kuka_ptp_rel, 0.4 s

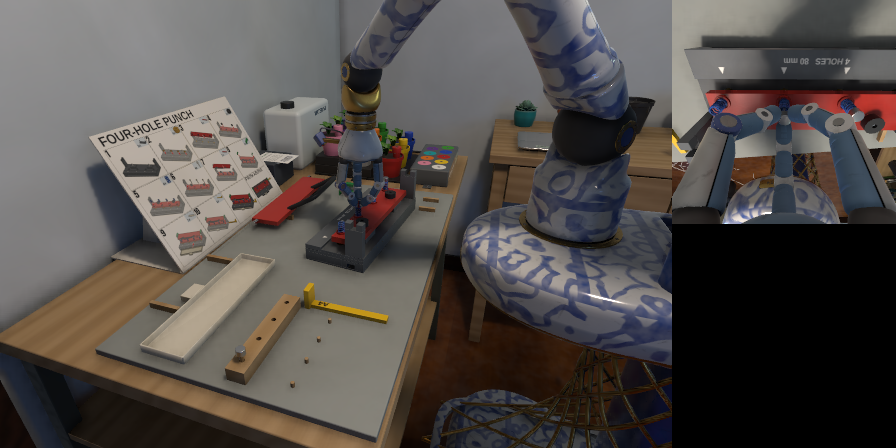R joints -48 35 -63 121 44 50 86, 448 -19 108, 2 1 -100, -60 -80 -2, 9, tips 0 -12 146, 11 7 146, -10 6 146. Torso joints 521. Base. Camera 209 743 453, 32 -83 -45, -94 -34 -3

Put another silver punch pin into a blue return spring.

PTP_REL {A1 0.97, A2 0.72, A3 1.30, A4 0.27, A5 1.11, A6 -0.97, A7 -0.79}
GRIP(0.0)
